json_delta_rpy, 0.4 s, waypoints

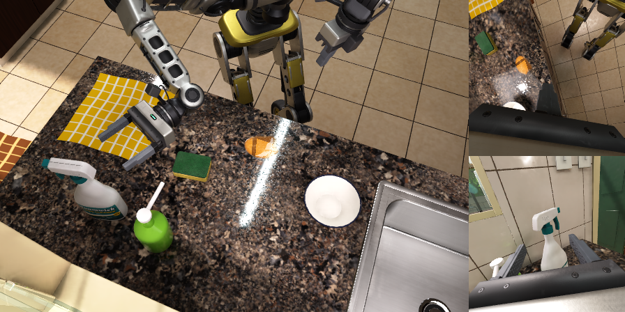R 451 -610 216, 33 -94 -1, -94 -33 2, 85. L 422 -85 253, -12 -22 -97, -26 95 -18, 0. Camera 921 -533 947, -43 19 -88, 39 92 1

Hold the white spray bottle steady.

{"right": {"position": {"x": 1.6, "y": -3.2, "z": -1.2}, "rotation": {"roll": -0.6, "pitch": -0.8, "yaw": -0.5}}, "left": {"position": {"x": -0.3, "y": 0.1, "z": 0.1}}}
